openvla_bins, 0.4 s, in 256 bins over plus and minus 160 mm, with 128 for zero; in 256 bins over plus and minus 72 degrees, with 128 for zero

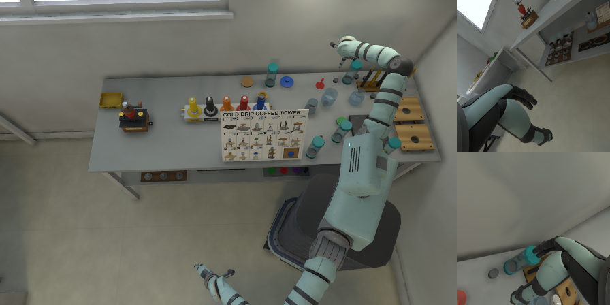R 617 -473 1528, 0 40 92, 84 -50 22, 75, tips 12 -5 104, 18 83 105, 3 84 105. L -102 536 1318, 1 40 92, 81 53 -25, 51, tips 13 -8 105, 18 -71 106, 4 -71 105. Base. Camera 1419, -1 -40 -92

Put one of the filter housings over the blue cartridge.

180 113 147 128 137 149 238 128 128 128 128 128 128 128 128 128 128 128 128 128 128 128 161 128 128 128 128 128 128 128 128 128 128 128 128
